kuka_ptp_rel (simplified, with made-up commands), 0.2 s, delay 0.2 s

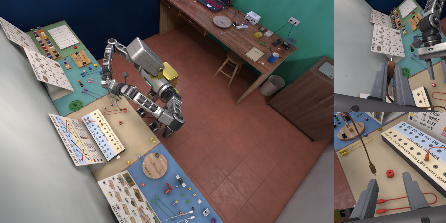R joints 93 78 -88 134 -74 36 -15, 383 -123 207, 36 77 -53, 90 -43 -1, 40. L joints 134 44 -92 105 -38 39 -73, 387 -17 484, 24 -91 -35, -56 17 -81, 11. Torso joints 306. Base. Camera 517 623 1245, -34 -32 -88, -78 62 8

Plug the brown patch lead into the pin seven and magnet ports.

L: GRIP(0.0)
